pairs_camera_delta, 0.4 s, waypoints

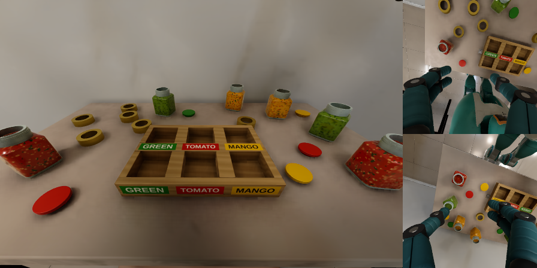R 232 -142 120, 0 82 57, -93 21 -29, 71, tips 0 -47 146, 12 41 147, -12 41 147. L -182 -152 98, 0 82 57, 98 -10 16, 71, tips 0 47 146, 12 -42 147, -12 -42 147. Base. Head 0 35. Camera 194, 0 -82 -57

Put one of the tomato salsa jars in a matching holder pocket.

R: position x=+40 y=+77 z=+29 rotation rx=-0.1 ry=-7.3 rz=-5.1 grip=-17 thumb thumb_x=+0 thumb_y=+7 thumb_z=+0 index index_x=+0 index_y=-5 index_z=+0 middle middle_x=+0 middle_y=-5 middle_z=+0 | L: position x=-60 y=+52 z=+48 rotation rx=+0.0 ry=-3.8 rz=-2.8 grip=-15 thumb thumb_x=+0 thumb_y=-6 thumb_z=+0 index index_x=+0 index_y=+4 index_z=+0 middle middle_x=+0 middle_y=+4 middle_z=+0 | base forward=-1 left=+0 turn_left=+0.0 | head pan=-0.2 tilt=-0.8
